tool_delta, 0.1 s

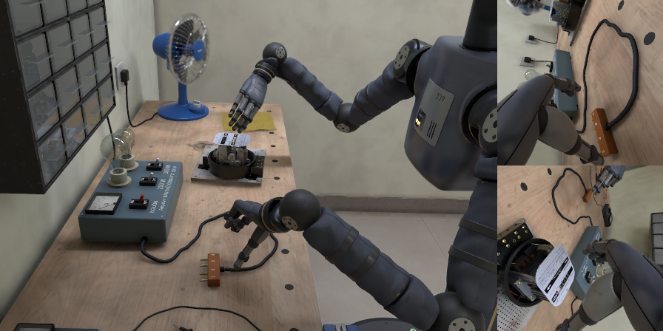R -15 474 1241, -59 81 4, 1 6 -100, 96, tips 15 -18 120, 21 112 121, 4 112 122, -13 113 118, -28 108 100. L -11 573 769, -57 82 2, 14 12 -98, 96, tips 15 12 123, 24 -105 124, 6 -106 125, -10 -40 67, -22 -39 60. Camera 646, 1 45 89, 100 -3 0

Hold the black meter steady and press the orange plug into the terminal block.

R506512508500513509500t500500500i500500500m500500500r500500500l500503498 L496502515496492508500t500500500i500500500m500500500r500500500l500500501
